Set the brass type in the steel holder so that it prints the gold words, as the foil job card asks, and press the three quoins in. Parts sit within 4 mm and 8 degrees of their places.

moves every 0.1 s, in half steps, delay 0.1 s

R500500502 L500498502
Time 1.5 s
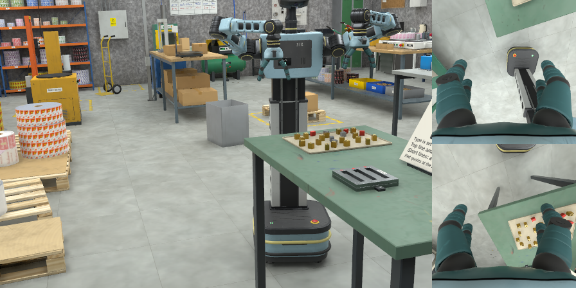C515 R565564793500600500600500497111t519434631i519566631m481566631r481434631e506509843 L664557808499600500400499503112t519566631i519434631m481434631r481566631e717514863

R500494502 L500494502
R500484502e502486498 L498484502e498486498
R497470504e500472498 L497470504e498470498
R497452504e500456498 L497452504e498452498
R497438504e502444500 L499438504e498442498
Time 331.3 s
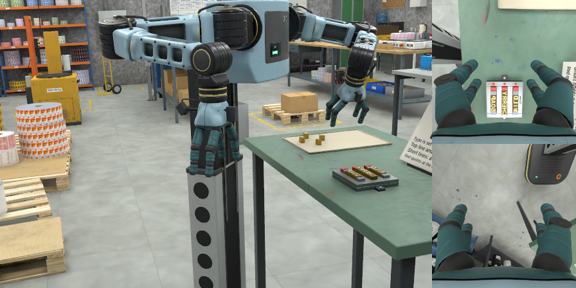C515 R500573502500600500546500589111t519434631i519566631m481566631r481434631e443507552 L605581636490591539597499526082t519550631i519451632m481451632r481549632e630519687

L513454552
Lr500499500
Lt500499500i500501500m500501500
hold
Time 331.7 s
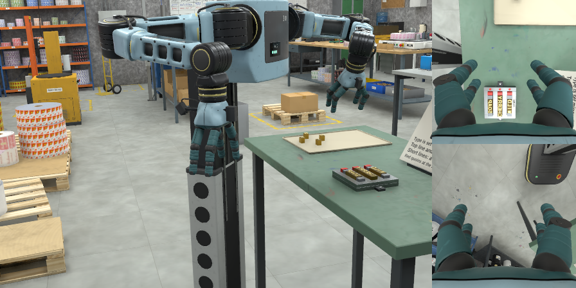C515 R500573502500600500546500589111t519434631i519566631m481566631r481434631e443507552 L607572645490591540597500526083t519550631i519450631m481450631r481550631e628512698

hold
hold
hold
hold
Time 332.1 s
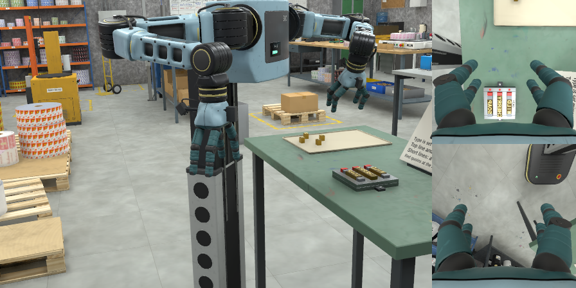C515 R500573502500600500546500589111t519434631i519566631m481566631r481434631e443507552 L608571646489591540597500526081t519549631i519451631m481451631r481549631e628512698

hold
hold
hold
hold
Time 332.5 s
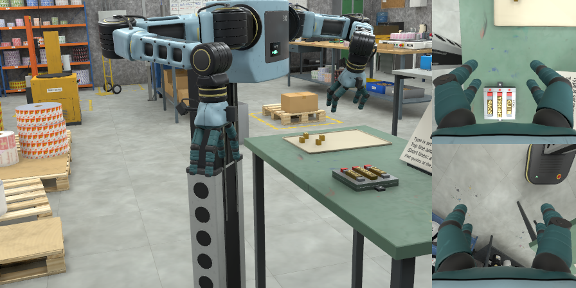C515 R500573502500600500546500589111t519434631i519566631m481566631r481434631e443507552 L608571646489591540597500526081t519549631i519451631m481451631r481549631e628512698

hold
hold
hold
hold
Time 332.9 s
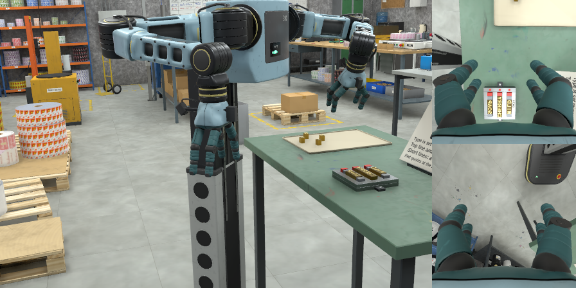C515 R500573502500600500546500589111t519434631i519566631m481566631r481434631e443507552 L608571646489591540597500526081t519549631i519451631m481451631r481549631e628512698

done
